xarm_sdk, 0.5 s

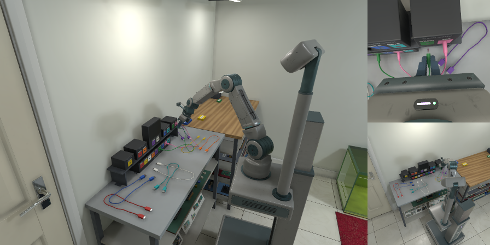R 636 -254 134, 49 -4 -87, -8 -100 0, 9. Base. Camera 65 1116 848, 33 -85 -42, -93 -36 0
arm.set_servo_cartesian([635.8, -253.8, 133.9, 179.9, -29.7, -4.2])
arm.set_gripper_position(70)
base.move(0.0, 0.0, 0.0)

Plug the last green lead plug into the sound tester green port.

arm.set_servo_cartesian([641.1, -254.4, 133.8, 180.2, -29.9, -4.4])
arm.set_gripper_position(0)
base.move(-0.1, 0.0, 0.0)
